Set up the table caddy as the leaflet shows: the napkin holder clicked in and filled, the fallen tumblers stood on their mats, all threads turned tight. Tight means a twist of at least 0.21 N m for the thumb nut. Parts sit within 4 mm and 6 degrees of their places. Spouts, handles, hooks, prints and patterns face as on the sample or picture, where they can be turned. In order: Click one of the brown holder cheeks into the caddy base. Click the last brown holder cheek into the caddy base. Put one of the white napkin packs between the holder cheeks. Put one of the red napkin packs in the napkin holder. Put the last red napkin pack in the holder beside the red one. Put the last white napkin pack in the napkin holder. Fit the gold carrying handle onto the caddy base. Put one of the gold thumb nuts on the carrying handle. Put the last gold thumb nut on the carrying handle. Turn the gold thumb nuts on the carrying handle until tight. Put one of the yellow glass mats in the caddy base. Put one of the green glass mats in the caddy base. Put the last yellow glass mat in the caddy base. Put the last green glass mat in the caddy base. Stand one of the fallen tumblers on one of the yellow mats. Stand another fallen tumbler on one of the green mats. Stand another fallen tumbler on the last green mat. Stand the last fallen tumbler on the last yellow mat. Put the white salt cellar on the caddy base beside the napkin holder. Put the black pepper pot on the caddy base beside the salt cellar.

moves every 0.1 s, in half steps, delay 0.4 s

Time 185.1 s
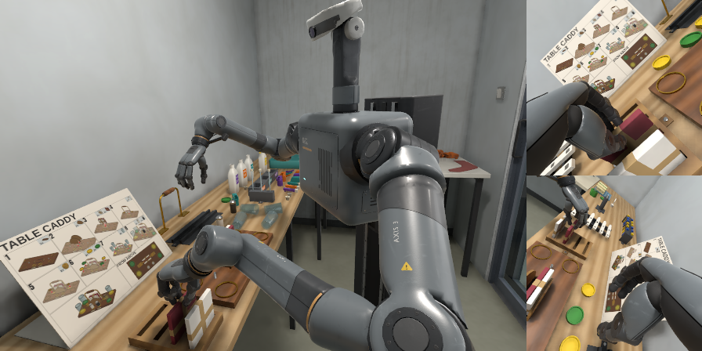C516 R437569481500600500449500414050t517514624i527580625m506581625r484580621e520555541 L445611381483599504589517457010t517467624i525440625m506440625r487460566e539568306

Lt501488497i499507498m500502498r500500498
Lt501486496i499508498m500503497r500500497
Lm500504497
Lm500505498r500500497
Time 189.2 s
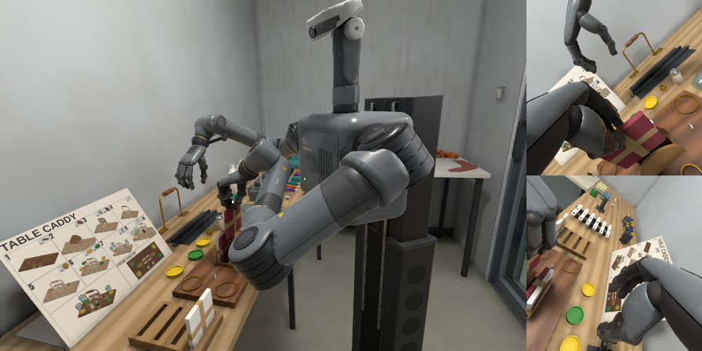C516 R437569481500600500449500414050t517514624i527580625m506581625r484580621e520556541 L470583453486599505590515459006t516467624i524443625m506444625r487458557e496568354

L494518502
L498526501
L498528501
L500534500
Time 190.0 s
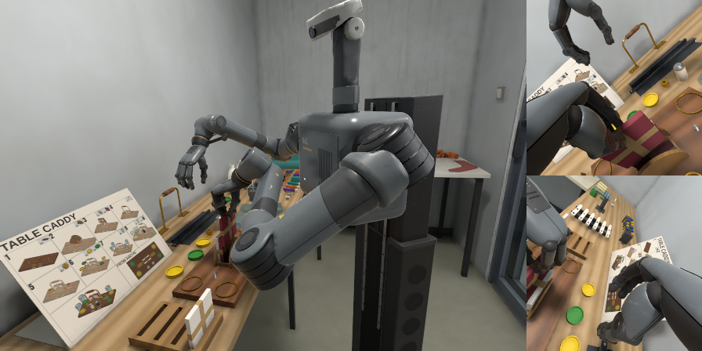C516 R437569481500600500449500414050t517514624i527580625m506581625r484580621e520556541 L465590455488599504591513461006t517467624i524443625m506444625r486457556e497569355

L500530500
L500526500
L499520498
hold
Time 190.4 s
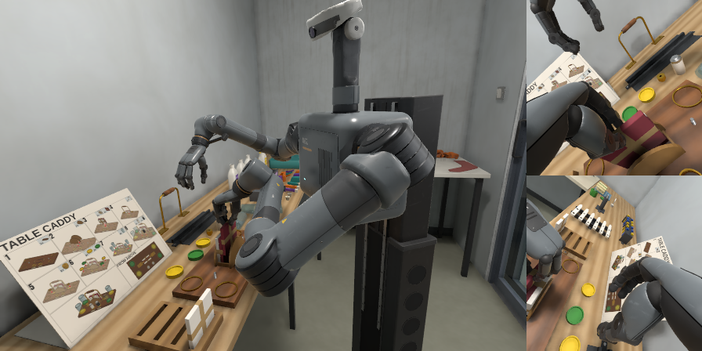C516 R437569481500600500449500414050t517514624i527580625m506581625r484580621e520555541 L465598455488599504591513461006t517467624i524443625m506444625r486457556e499571354

hold
hold
Lt501491498i500506498m500503499
Lt500497499i500502499m500501499
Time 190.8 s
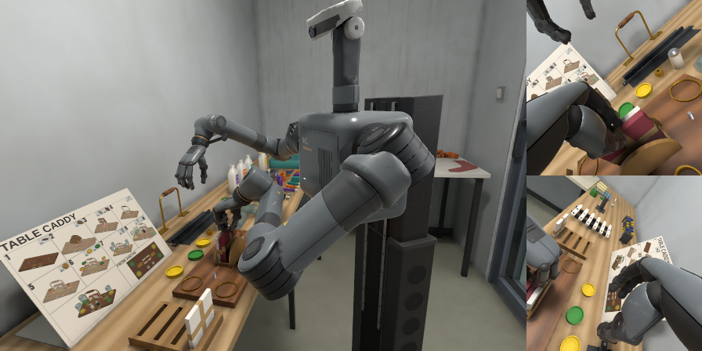C516 R437569481500600500449500414050t517514624i527580625m506581625r484580621e520555541 L464604455488599504591513461006t517467624i524443625m506445625r486457556e500573353

Lt500501500i500499500m500499500
Li500499500m500499500
L500502500t500501500i500498500m500498500
Lt500502500i500497500m500497500
Lt500505500i501492500m500492500r500501502
Lt500505499i501490500m500490500r500501505
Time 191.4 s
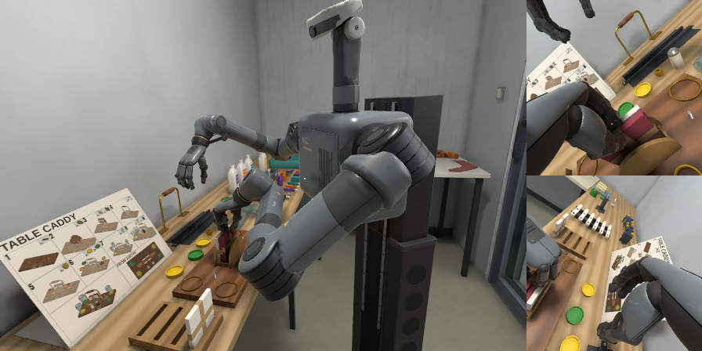C516 R437569481500600500449500414050t517514624i527580625m506581625r484580621e520555541 L465604455488599504591513461009t517469624i524443625m506444624r486457556e500573353

Lt500502499i501490500m500493500r500501506
Lt500499500i501493500m500497500r500501505
L500498500r500501505
L500486500i500501500m500501500r500501504
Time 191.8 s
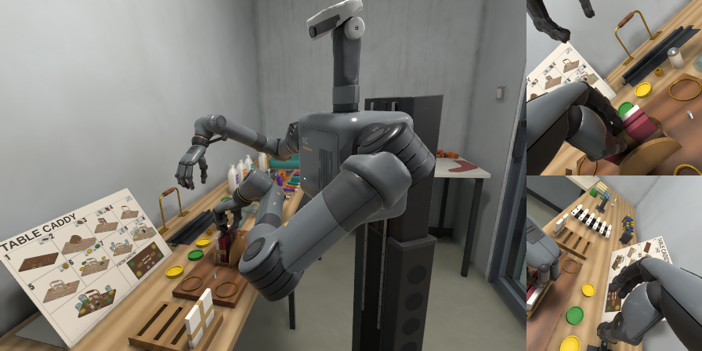C516 R437569481500600500449500414050t517514624i527580625m506581625r484580621e520555541 L465604455488599504591513461017t517472624i525439624m506438624r487458557e500573353

L499470498t500501500m500499501r500501503
L495454489498502497500i500502500
L486442473494504492500m500499500r500500501
L478436450491506484500e484464472
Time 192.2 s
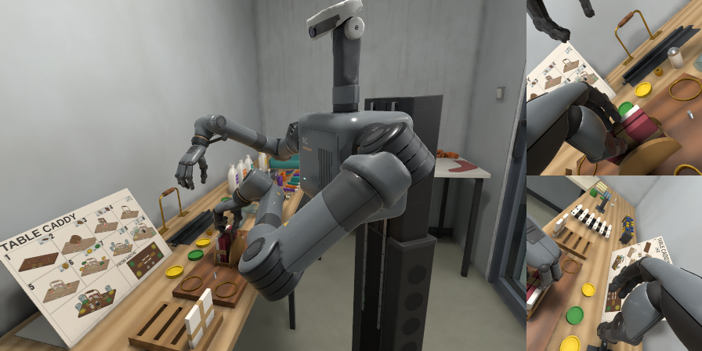C516 R437569481500600500449500414050t517514624i527580625m506581625r484580621e520555541 L465604455488599504591513461024t517473624i526430624m506434624r487459563e500573353

L472436427488510479500
L475438413491516477500
L480444407497518478500
L482460399505518482500
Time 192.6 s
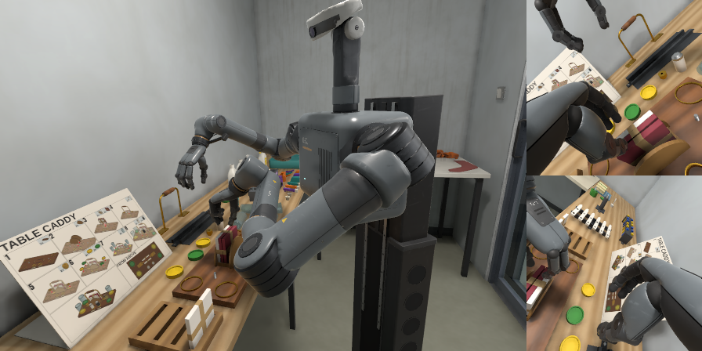C516 R437569481500600500449500414050t517514624i527580625m506581625r484580621e520555541 L463594451492600502591508459024t517474624i525432624m506433625r487460566e498570352

L480476393511516488500
L474494392517512496500
L467508394518506502500
L465520396516500509500
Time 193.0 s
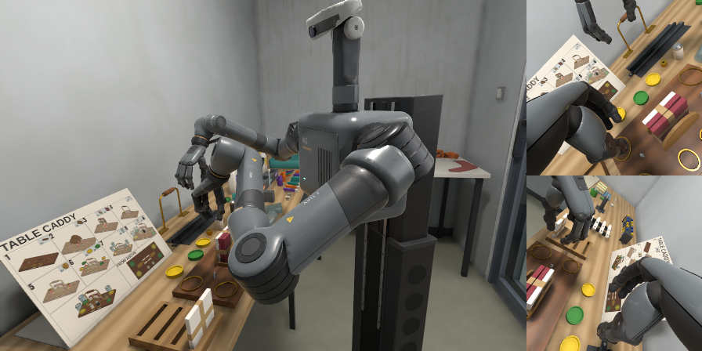C516 R436569481500600500449500414050t517514624i527580625m506581625r484580621e520555541 L458581432508600498586492449024t517474624i525432624m506433624r487460567e498563340

L465526400510496515500
L472530405505490518500
L477532407502486521500
L484534406495482521500
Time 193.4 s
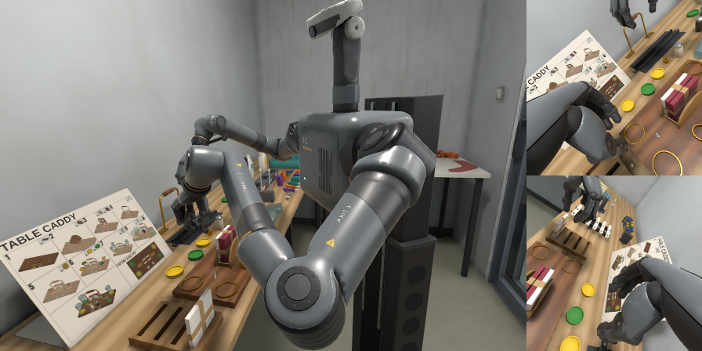C516 R437569481500600500449500414050t517514624i527580625m506581625r484580621e520555541 L453580412511599507581496442024t517474624i525432624m506433624r487460567e511565322

L491534409492482520500
L497528425491484516500
L499522445491488511500
L498512472495494506500
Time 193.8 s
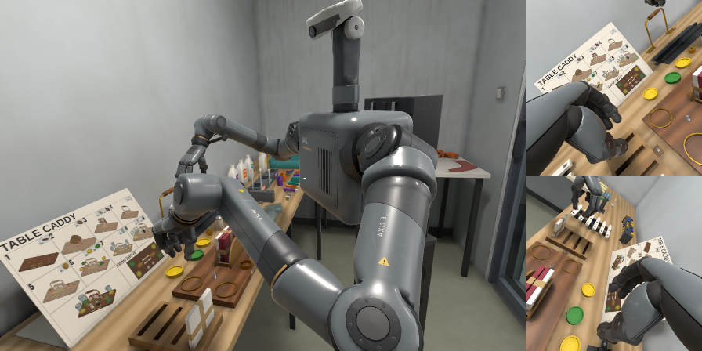C516 R437569481500600500449500414050t517514624i527580625m506581625r484580621e520555541 L446587389495599513585511448024t517474624i525432624m506433624r487460567e528568311

hold
L500500500
hold
hold
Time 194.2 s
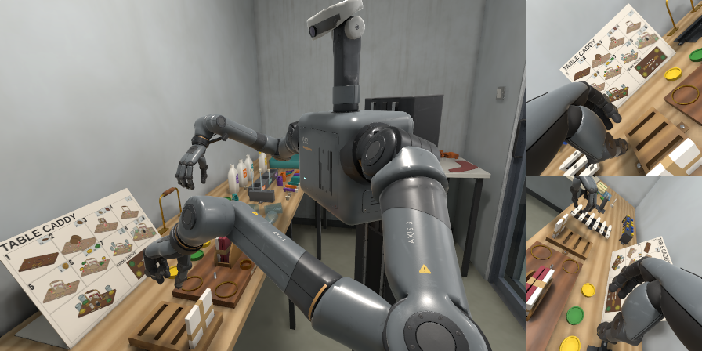C516 R437569481500600500449500414050t517514624i527580625m506581625r484580621e520555541 L445592374484598506588517456024t517474624i525432624m506433624r487460567e542569306

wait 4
B496500500
B484500500
B471500500
B467500500
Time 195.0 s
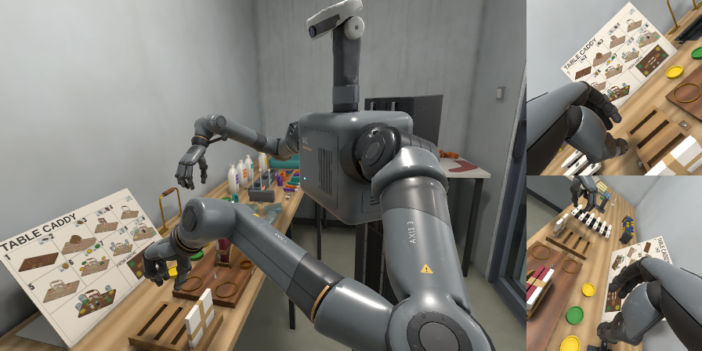C516 R437569481500600500449500414050t517514624i527580625m506581625r484580621e520555541 L444592374483598506588517456024t517474624i525432624m506433624r487460567e542569305

L512494504 B475500500
hold
hold
hold
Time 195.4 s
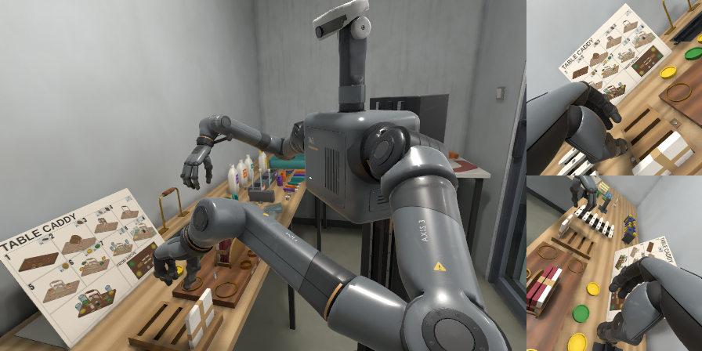C516 R443570483501600500449500414050t517514624i527580625m506581625r484580621e526555542 L451593376484599506588517456024t517474624i525432624m506433624r487460567e548569307

hold
hold
hold
hold
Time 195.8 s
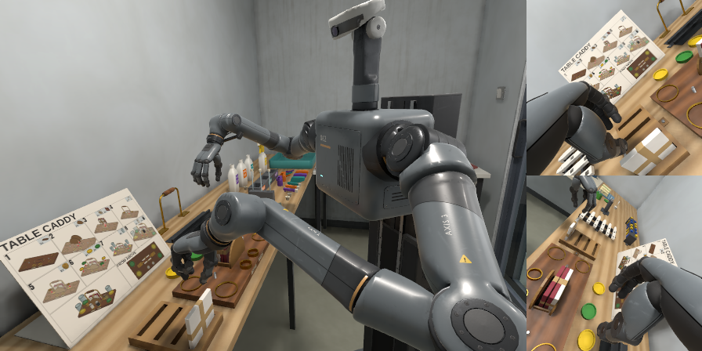C516 R449569484500600500449500414050t517514624i527580625m506581625r484580621e532555544 L457593377483598506588517456024t517474624i525432624m506433624r487460567e555569309

hold
hold
hold
L504518502
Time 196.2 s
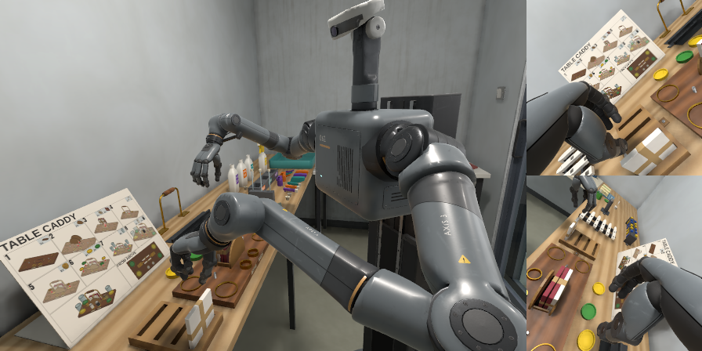C516 R449569484500600500449500414050t517514624i527580625m506581625r484580621e532555544 L457592378483598505588518456024t517474624i525432624m506433624r487460567e554569308

L503538501
L500548500
L500542500
L502526499
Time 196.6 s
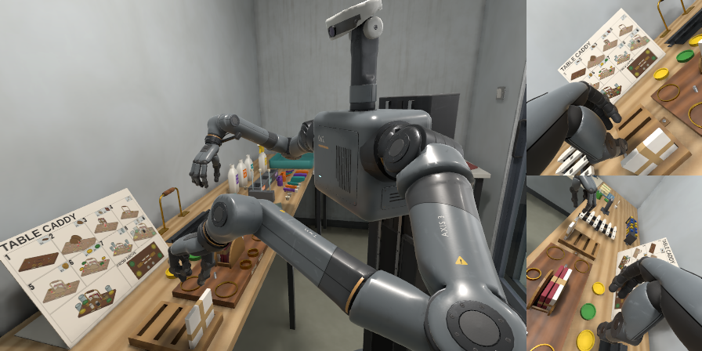C516 R449569484500600500449500414050t517514624i527580625m506581625r484580621e532555544 L457593377483598506588517456024t517474624i525432624m506433624r487460567e555569308

hold
hold
hold
L499510503497498499500
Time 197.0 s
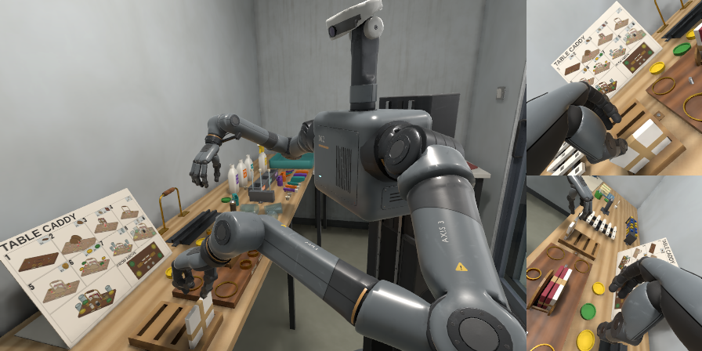C516 R448569484500600500449500414050t517514624i527580625m506581625r484580621e532555544 L457602377484598506588517456024t517474624i525432624m506433624r487460567e557572310

L502522506
L503526505
L503526501
L502526499
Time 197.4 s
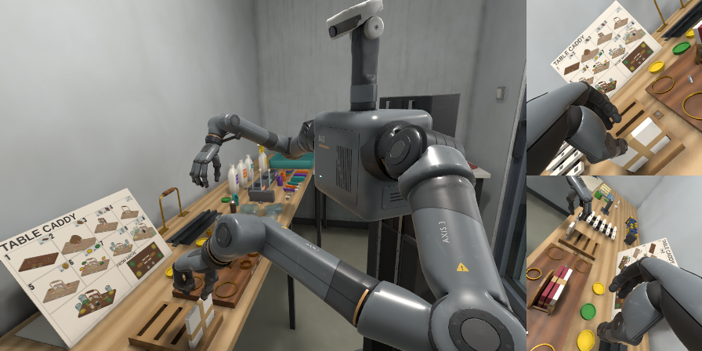C516 R449569484500600500449500414050t517514624i527580625m506581625r484580621e532555544 L457602377483598505588517457024t517474624i525432624m506433624r487460567e557573310

L500524500
hold
L500504500
hold
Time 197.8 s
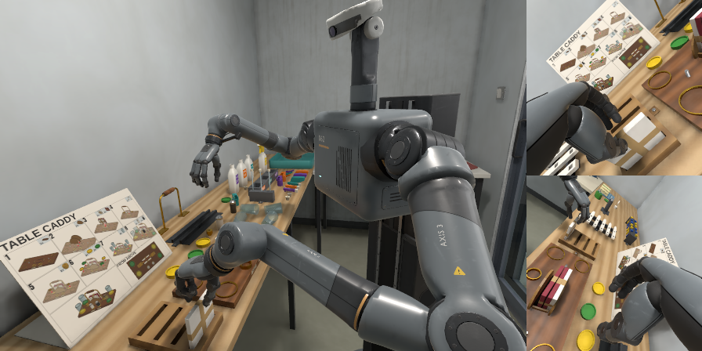C516 R449569484500600500449500414050t517514624i527580625m506581625r484580621e532555544 L457608378484599504589517457024t517474624i525432624m506433624r487460567e558575312

Lt500494500i500504500m500505500
hold
Lt500494500i500504500m500505500
Lt500495500i500504500m500505500
Lt500495500i500504500m500505500
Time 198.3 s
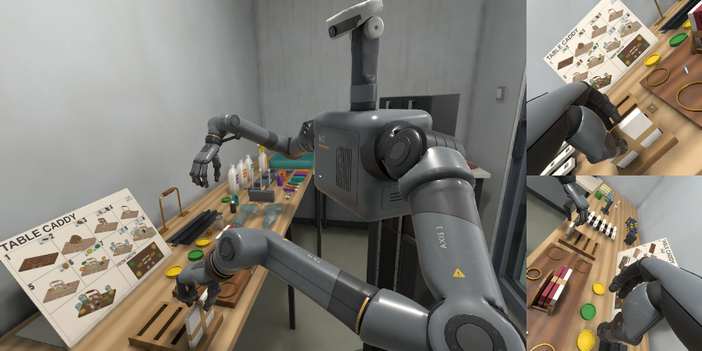C516 R449569484500600500449500414050t517514624i527580625m506581625r484580621e532555544 L457611378483599504589517457024t517474624i525433624m506433624r487460567e559576312

Lt500495500i500504500m500505500
Lt500499500i500501500m500501500
Lt501495498i500501499m500501499r500500499
Lt501491497i500503499m500503498r500500497
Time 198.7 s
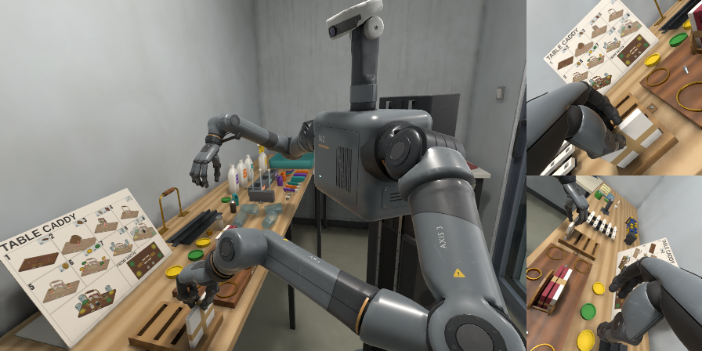C516 R449569484500600500449500414050t517514624i527580625m506581625r484580621e532555544 L457611378484599504589517457010t517466624i525438624m506440625r487460567e559576312

Lt501488496i500505498m500505497
Lt501490497r500500497
Lt501490497m500505498r500500497
Lr500500497
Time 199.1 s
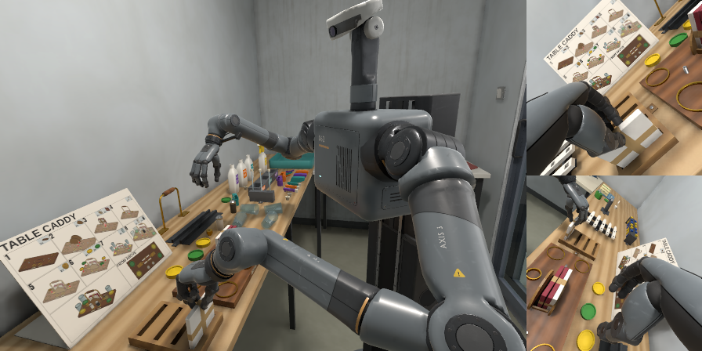C516 R449569484500600500449500414050t517514624i527580625m506581625r484580621e532555544 L457610378484599504589517457008t517465624i525439624m506441625r487460566e559576312

Lr500500497
hold
L500490500r500499497
L500470500
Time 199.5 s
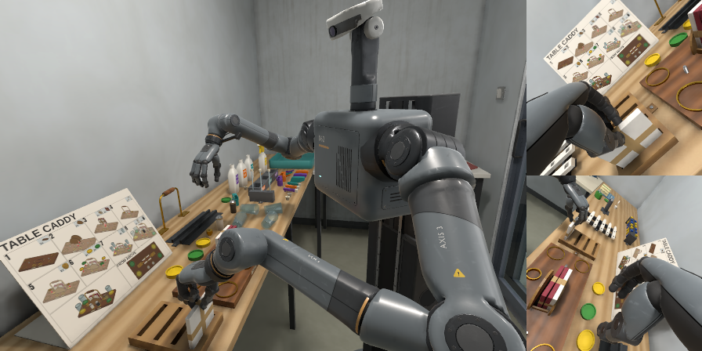C516 R449569484500600500449500414050t517514624i527580625m506581625r484580621e532555544 L457611378484599504589517457007t517464624i525439624m506442624r487460562e559576312

L499454498
L500448500r500499498
L502448513
L507452534
L511458563
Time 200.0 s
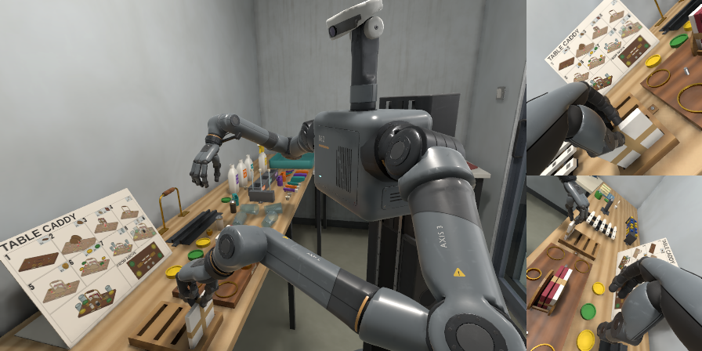C516 R449569484500600500449500414050t517514624i527580625m506581625r484580621e532555544 L457608378484599504589517457007t517464624i525439624m506442624r487459558e558575312

L518464587
L521466602500502500500
L521470605
L522470606
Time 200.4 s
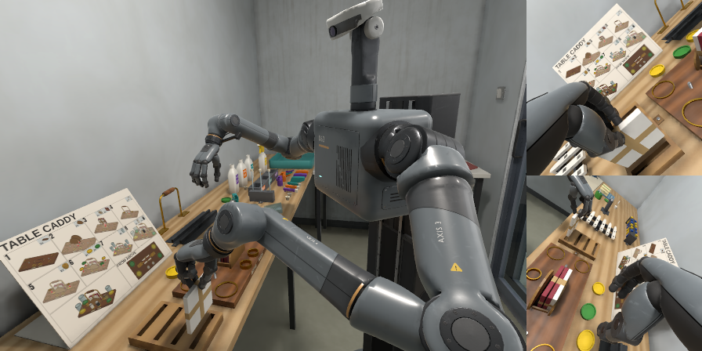C516 R449569484500600500449500414050t517514624i527580625m506581625r484580621e532555544 L458597381483599504589517457007t517464624i525439624m506442624r486458556e554573311

L522470606
L522470606
L521470605
L522470603e435494576
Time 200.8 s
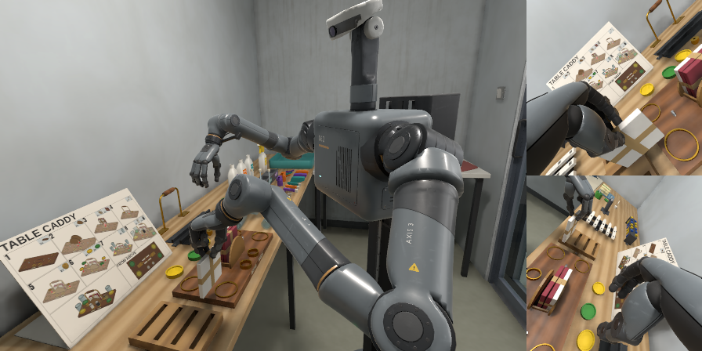C516 R449569484500600500449500414050t517514624i527580625m506581625r484580621e532555544 L462590401484599504588517456007t517464624i525439624m506442624r486458556e543578320

L524470605503502501500e439488581
L522470603
L522470599e445470579
L517486578e448454548
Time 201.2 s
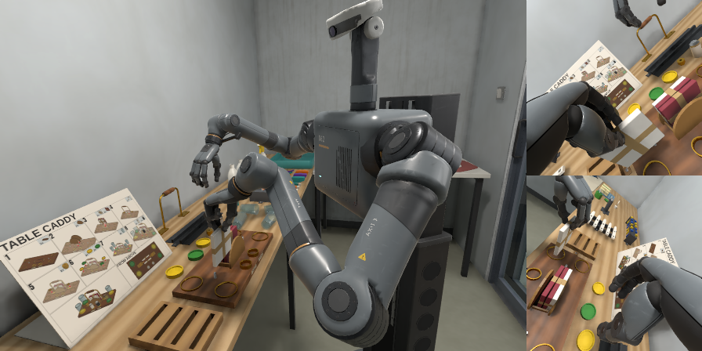C516 R449569484500600500449500414050t517514624i527580625m506581625r484580621e532555544 L467584424483599504588517456007t517464624i525439624m506442624r486458556e528580336

L511514544e467460508
L503524515e486476490
L500514500
hold
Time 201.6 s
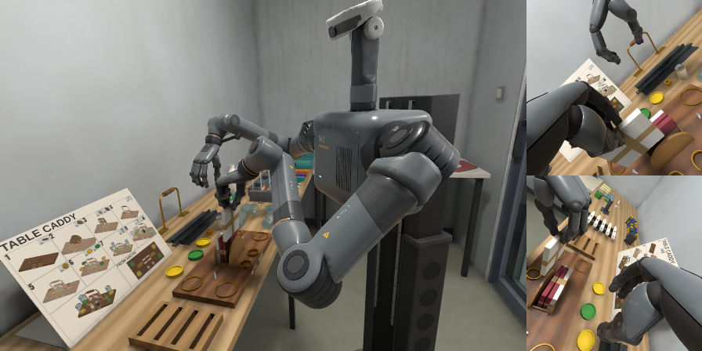C516 R449569484500600500449500414050t517514624i527580625m506581625r484580621e532555544 L472578446483598505588517456007t517464624i525439624m506442624r486458556e516576353

hold
hold
L499512503497498495500
L498522504494496492500
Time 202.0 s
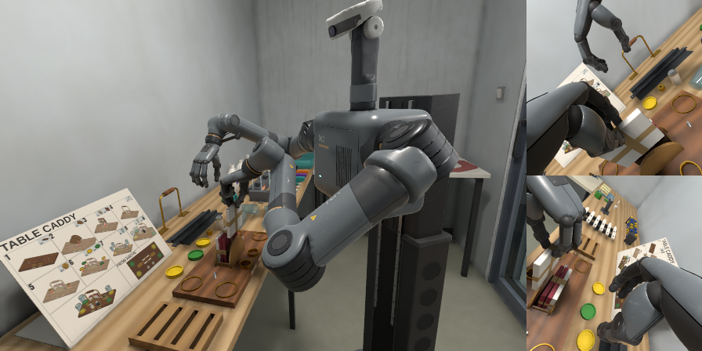C516 R449569484500600500449500414050t517514624i527580625m506581625r484580621e532555544 L473580452483598505588517456007t517464624i525439624m506442624r486458556e511570354

L492520506494498492500
L485514506497498495500
L478508507
L477504506
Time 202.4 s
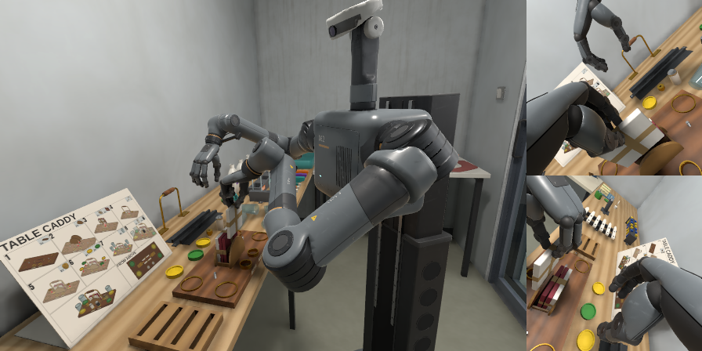C516 R449569484500600500449500414050t517514624i527580625m506581625r484580621e532555544 L473582452485599504589516456007t517464624i525439624m506442624r486458556e511570354

L485510503
L494518502
L498524501
L502528499
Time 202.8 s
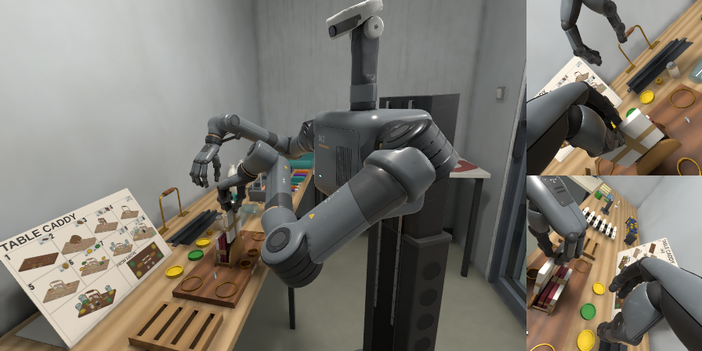C516 R449569484500600500449500414050t517514624i527580625m506581625r484580621e532555544 L470585453489599501590511458007t517464624i525439624m506442624r486458556e510570357

L503534498
L504536499
L504540499
L502538499
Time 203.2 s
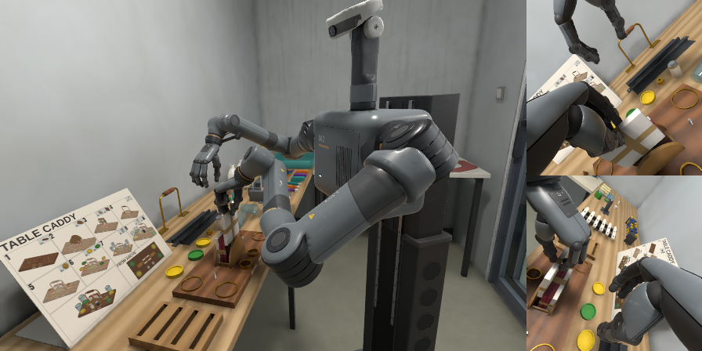C516 R449569484500600500449500414050t517514624i527580625m506581625r484580621e532555544 L468588454489599501590511458007t517464624i525439624m506442624r486458556e511571357

L502536499
L502530499
L500526500e502502496
L500520500
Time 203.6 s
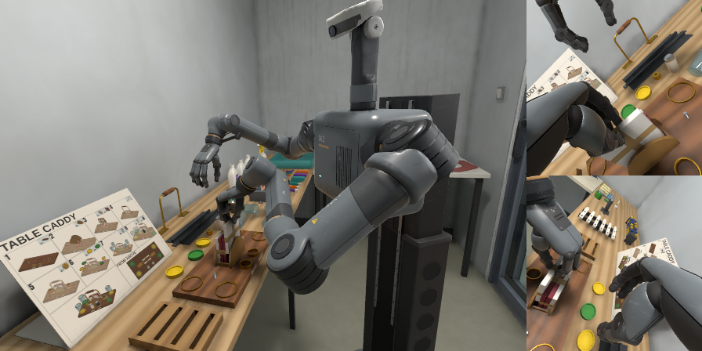C516 R449569484500600500449500414050t517514624i527580625m506581625r484580621e532555544 L468596454488599501590511458007t517464624i525439624m506442624r486458556e513574356

L500510500
hold
hold
Lt500495499i500502500m500503499
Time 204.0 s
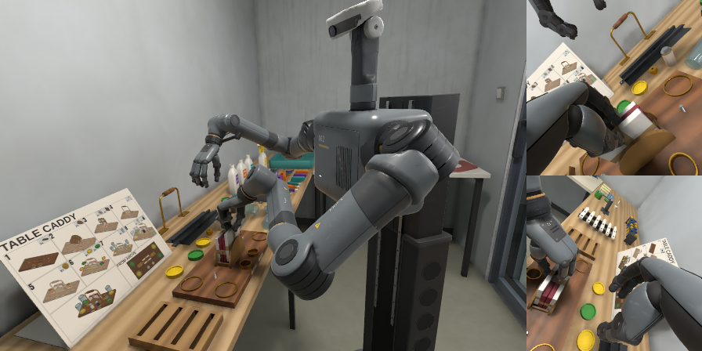C516 R449569484500600500449500414050t517514624i527580625m506581625r484580621e532555544 L468603454489599501590511458007t517464624i525439624m506442624r486458556e515575355

Lt500499500i500501500m500501500
Lt500501500i500499500m500499500
Lt500501500i500498500m500498500
Lt500502500i500497500m500497500
L500502500t500502500i500497500m500497500
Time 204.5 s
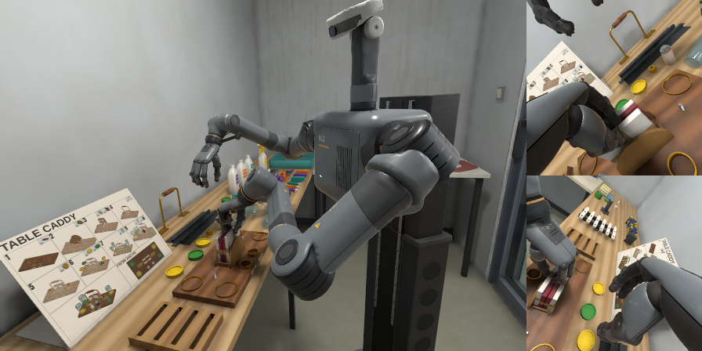C516 R449569484500600500449500414050t517514624i527580625m506581625r484580621e532555544 L468604454488599502590511458007t517464624i525439624m506442624r486458556e515575355

Lt500505499i501494500m500494500r500501504
Li501492500m500493500r500501505
Li501492501r500501505
Li501494501m500498500r500501506
